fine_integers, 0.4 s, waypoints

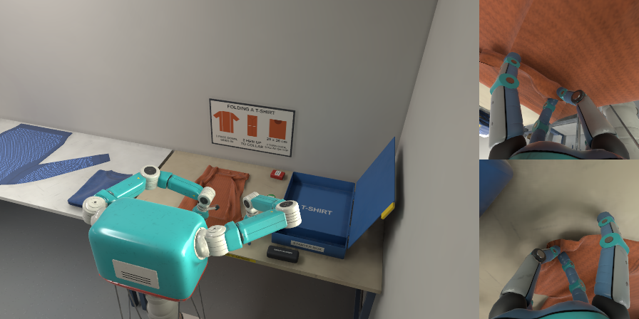R 427 -309 15, 1 0 -100, -11 99 0, 0, tips 0 -6 125, 75 0 122, 0 6 124, -75 0 121. L 377 -29 43, 1 32 -95, -1 -95 -32, 0, tips 0 4 124, 76 0 122, 0 -9 125, -75 0 121. Base. Camera -917 -684 1456, 78 25 -58, 30 -95 -1
42741,-30941,1497,-1781,31296,-54,0,0,-636,12454,7549,0,12180,0,578,12403,-7495,0,12148,37651,-2939,4314,-28188,153,-97,0,0,403,12390,7573,0,12191,0,-865,12544,-7537,0,12150,0,0,0

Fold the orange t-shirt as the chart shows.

42715,-30954,1230,-1788,31314,-35,53,0,2631,9737,7638,0,12165,0,-3313,8413,-7583,0,12130,37684,-3960,3073,-28304,171,-72,13,0,-2653,9823,7588,0,12168,0,3440,8247,-7503,0,12164,-4,0,-2
